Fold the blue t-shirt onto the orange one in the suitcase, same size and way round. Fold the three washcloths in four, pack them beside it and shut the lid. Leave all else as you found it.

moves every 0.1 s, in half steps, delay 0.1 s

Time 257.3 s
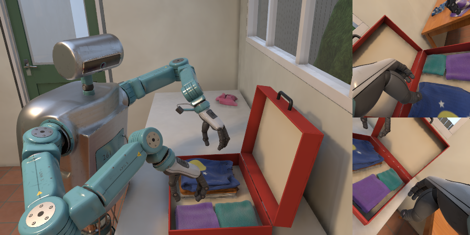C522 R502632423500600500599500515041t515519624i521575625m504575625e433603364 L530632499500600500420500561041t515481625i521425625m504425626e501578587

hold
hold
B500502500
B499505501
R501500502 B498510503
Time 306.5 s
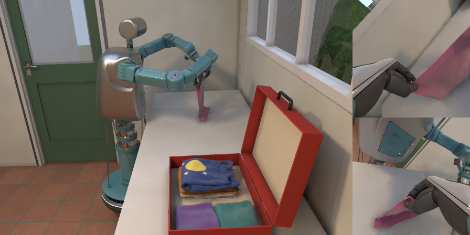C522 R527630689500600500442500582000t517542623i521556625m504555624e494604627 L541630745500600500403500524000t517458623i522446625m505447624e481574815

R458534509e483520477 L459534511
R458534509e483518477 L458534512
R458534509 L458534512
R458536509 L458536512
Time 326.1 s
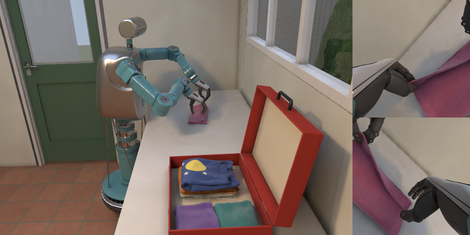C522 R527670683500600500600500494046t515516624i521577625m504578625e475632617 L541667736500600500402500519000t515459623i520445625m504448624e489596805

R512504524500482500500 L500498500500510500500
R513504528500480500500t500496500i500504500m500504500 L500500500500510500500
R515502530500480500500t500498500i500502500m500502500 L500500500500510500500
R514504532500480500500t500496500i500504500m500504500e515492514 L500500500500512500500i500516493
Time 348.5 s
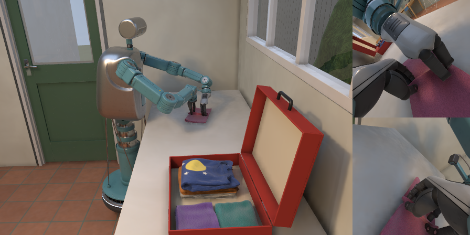C522 R518683712501600501521499598005t516541621i521560624m504561623e481632625 L539683707505600498520501598006t517460621i521440624m504438624e490617772

Lt501484494i500514495m500507498
Rt502515494i500486495m500494498
Rt502516494i500485495m500493498
Lt501483493i499514495m500507498
hold
Rt501518493i498484494m500492497 Li499515495
Lm501507497
Lt501482493
Rm501492497 Li499515494m501508497
Ri500483493
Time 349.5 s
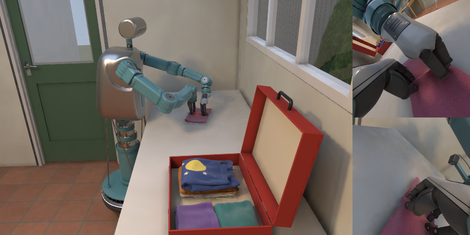C522 R518682712501600501521499598003t516541622i520559625m504558625e481632625 L539682707505600498520501598005t517460622i521441625m505441625e490617772

Rt502519492
Lt501481492
Li499516494
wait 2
R500496497 L503496503m500508497
R499480496 L503482503e506482510
R500466497 L501468502
R499456498500498500500 L500458500t501480492
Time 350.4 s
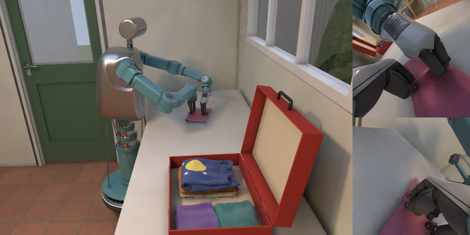C522 R518680711500600500521500598003t516541622i520559625m504558625e482631624 L539680707505600499520500598004t517461622i520441625m505442625e490616773

R499454498 L499452498500498500500
R499450498 L499450498i500517494m500507497
R497448497498498501500 L502448499500498500500t501480491
R497444497e513470494 L500446497500498500500t501479491i499517493m500508497
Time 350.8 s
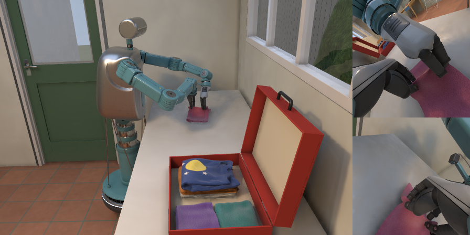C522 R517668711500600500519500598003t516541622i520559625m504558625e484626623 L539669707505600499519500598004t518461623i522442626m504442625e492609777

R499444496500496500500e512468492 L500444497i498517493
R498444494 L499442496500496500500
R499442493501496502500 L499444496500494503500t501478491
R498442491501494502500 L499444496500494503500m500508496e504464507
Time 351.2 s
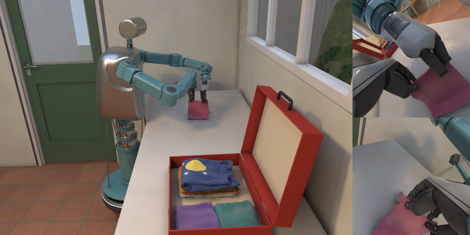C522 R517658710500600500517500598003t516541622i520559625m504558625e486621622 L539658706505600499517500599004t517461623i522442625m504443625e493604779

R497444490500492500500 L498446494500494500500
R497448487500492500500 L498448494500492500500i498518492
R495452485500492500500 L498450491498492501500
R497454484500490500500 L498454491498490501500t501478490m501509496
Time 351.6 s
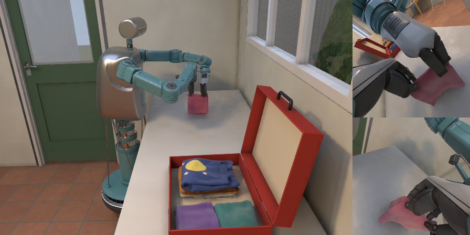C522 R516645707500600500511500599003t516541622i520559625m504558625e487615620 L538645705504600499511500599004t517461623i523442626m503443625e494596781

R497458481500488500500 L497458490501488502500
R495462478498488501500 L498462488501488502500
R493466477498486501500 L497468487498486501500
R495472475500484500500 L495472485498486501500
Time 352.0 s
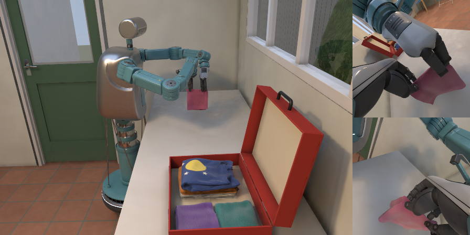C522 R515637703500600500502500600003t516541622i520559625m504558625e488611618 L537637702503600500502500600004t517461623i523442626m504443625e494591781

R495478475500484500500 L495476488498484501500i497518493
R495480473500484500500 L495480485500484503500e499476498
R494482474500484500500 L495484485500484503500
R494486474500484500500m500492497 L494486484500484500500t501477490
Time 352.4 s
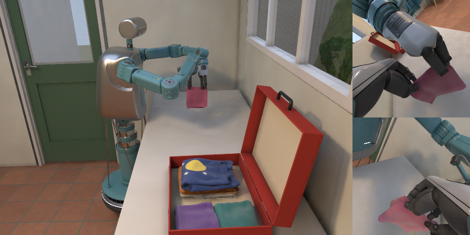C522 R514632697500600500490500600003t517541622i520559625m504558625e486609616 L536632700502600500491500600004t517461623i523442626m504443625e494587781

R495490473500484500500 L494490487500484500500
R495492473498484501500 L495490488498484501500
R495492475500484503500i500482493 L494492487500484503500i497518492
R495492475500486500500 L497494487501484502500
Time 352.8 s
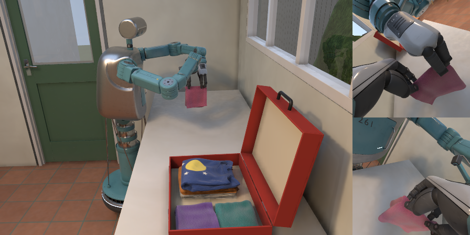C522 R513630692500600500479500598002t517541622i520559625m504557625e485608614 L535630697501600500479500598004t516461623i523442626m504443625e493584781

R496496477500486500500 L495496488500486500500
R496498480500488500500t501520491 L495496488500488500500
R496498483498488501500 L497496490498490501500
R497496484500490500500 L496498493498490501500
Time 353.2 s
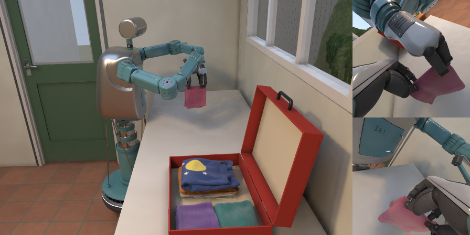C522 R513629688500600500471500596002t517541622i520559625m504557625e485608613 L534629694500600500471500596004t516461623i524443626m504443625e493582780

R497498490500494500500 L499500496500494500500
R499500496
L501500502
hold
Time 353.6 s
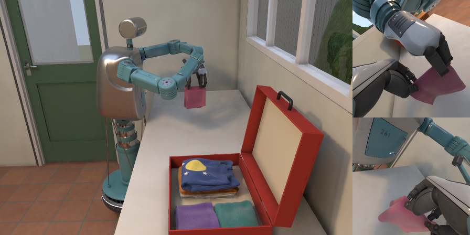C522 R512629686500600500467500594002t517541622i520559625m504557625e484608612 L533629693500600500468500595004t516461623i524443626m504443625e493581780

hold
hold
hold
hold
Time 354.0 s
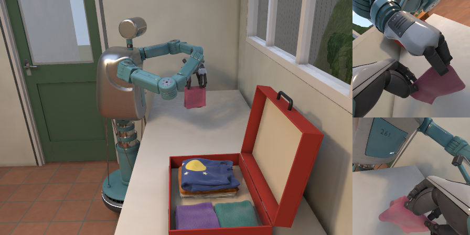C522 R512629686500600500467500594002t517541622i520559625m504557625e484608612 L533629693500600500468500595004t516461623i524443626m504443625e493581780

hold
hold
hold
hold
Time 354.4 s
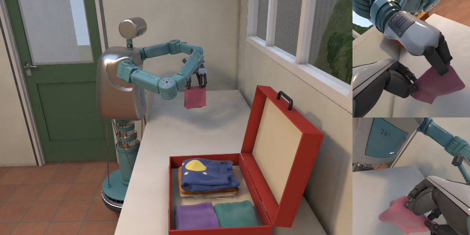C522 R512629686500600500467500594002t517541622i520559625m504557625e484608612 L533629694500600500468500595004t516461623i524443626m504443625e493581780

hold
hold
hold
hold
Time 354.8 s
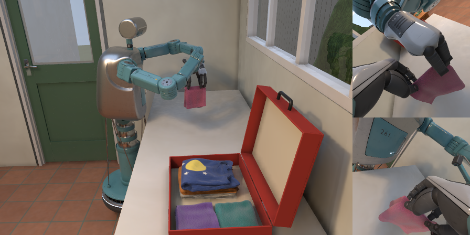C522 R512629686500600500467500594002t517541622i520559625m504557625e484608612 L533629694500600500468500595004t516461623i524443626m504443625e493581780

hold
hold
hold
B500497499
B501492498
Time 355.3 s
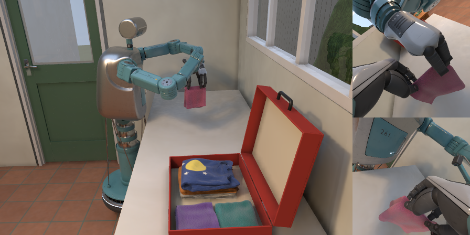C522 R512629686500600500467500594002t517541622i520559625m504557625e484608612 L533629693500600500468500595004t516461623i524443626m504443625e493581780

R499500498 B501486497
B502481496
B503475495
B503470493
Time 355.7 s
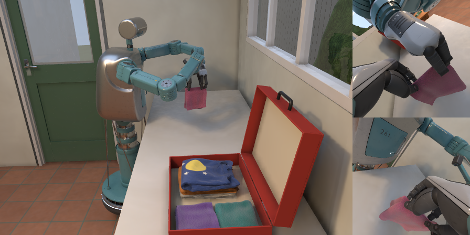C522 R513629676500600500468500595002t517540622i520559625m504557625e484608603 L534629684500600500469500595004t516461623i524443626m504443625e495581770

B503466492
B504461491
B504457490
B504452489
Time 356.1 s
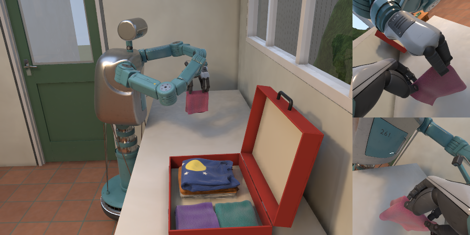C522 R515629657500600500471500596002t517540622i520559625m504557625e483608584 L536629663500600500471500596004t516461623i524443626m504443625e499581751

B505448489
B506445488
B506442487
B505438486
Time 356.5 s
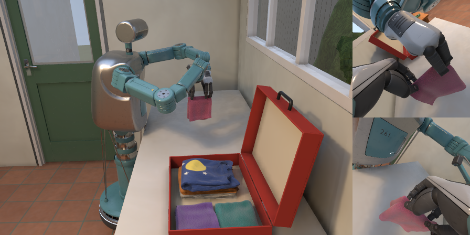C522 R516629632500600500474500597002t517540622i520559625m504557625e482608564 L537629638500600500474500597004t516461623i524443626m504443625e503581731

B506435485
B506433485
L503500500 B506431485
B506430484
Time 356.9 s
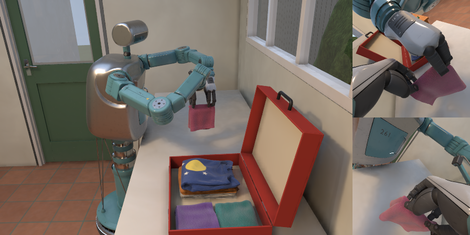C522 R516629594500600500479500598002t517540622i520559625m504557625e478608524 L537629599500600500479500598004t516461623i524443626m504443625e508581689

B507429484
B507427484
B507427483
B506427483
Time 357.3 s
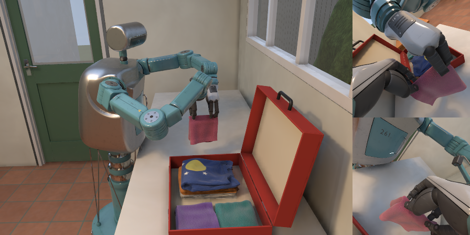C522 R514629556500600500484500599002t517540622i520559625m504557625e473608488 L536629560500600500484500599004t517461623i524443626m504443625e511581652

B506427484
B506428484
B507430484
B507431484
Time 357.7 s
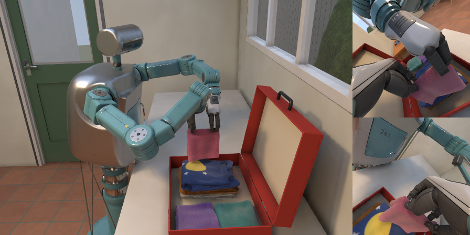C522 R510629524500600500488500599002t517540622i520559625m504557625e468608462 L532629526500600500489500599004t517461623i523443626m504443625e512581624

B506433485
B506435486
B506438486
B505441487
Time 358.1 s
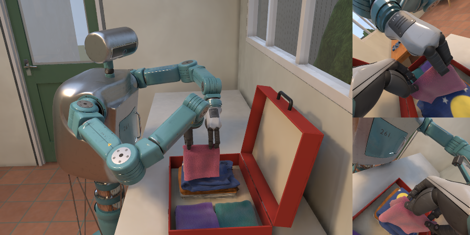C522 R505629490500600500493500600002t516540622i520559625m504557625e460608430 L527629492500600500493500600004t517461623i523443626m504443625e511581590

B505445487
B505449488
B505452489
B504456491
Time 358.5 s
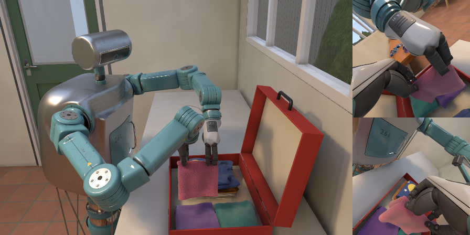C522 R499629459500600500497500600002t516540622i520559625m504557625e450608397 L522629460500600500498500600004t517461623i523443626m504443625e509581555

B504461491
Rm501492496 B503466492
B503471493
B503476495
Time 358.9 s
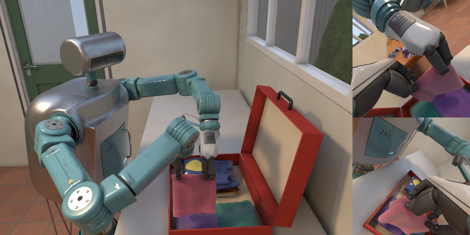C522 R495629441500600500500500600002t516540622i520559625m504557625e445608381 L518629442500600500500500600004t517461624i523443626m504443625e508581537

B502481496
B501486497
B501491498
hold
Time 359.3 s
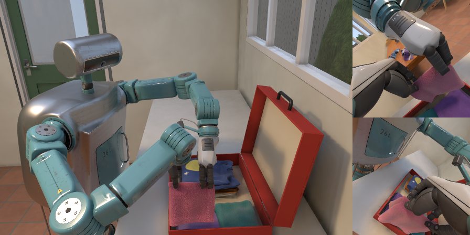C522 R493629434500600500501500600002t516540622i520559625m504557625e442608374 L516629434500600500501500600004t517461624i523443626m504443625e507581529

hold
hold
hold
hold
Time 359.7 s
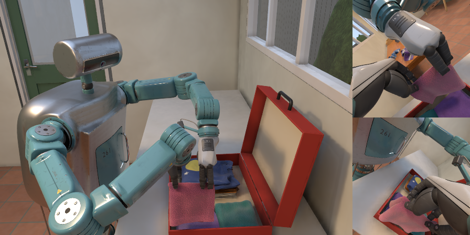C522 R494629434500600500501500600002t516540622i520559625m504557625e442608374 L516629434500600500501500600004t517461624i523443626m504443625e507581529

hold
hold
L500500500
R500500500
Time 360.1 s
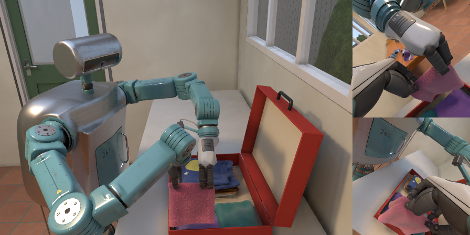C522 R494629434500600500501500600002t516540622i520559625m504557625e442608374 L516629434500600500501500600004t517461624i523443626m504443625e507581529

hold
hold
hold
hold
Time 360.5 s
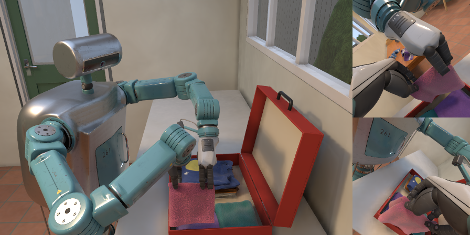C522 R494629434500600500501500600002t516540622i520559625m504557625e442608374 L516629434500600500501500600004t517461624i523443626m504443625e507581529

hold
hold
hold
hold
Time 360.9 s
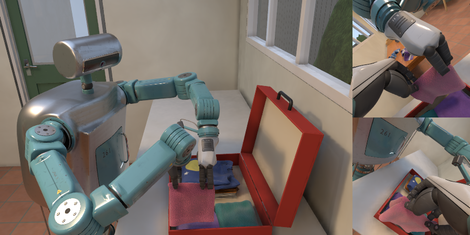C522 R494629434500600500501500600002t516540622i520559625m504557625e443608374 L516629434500600500501500600004t517461624i523443626m504443625e507581529

hold
hold
hold
hold
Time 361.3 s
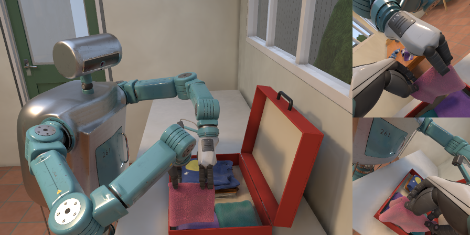C522 R494629434500600500501500600002t516540622i520559625m504557625e443608374 L516629434500600500501500600004t517461624i523443626m504443625e507581529

hold
hold
hold
R501500486497500500500 L502500487497500500500
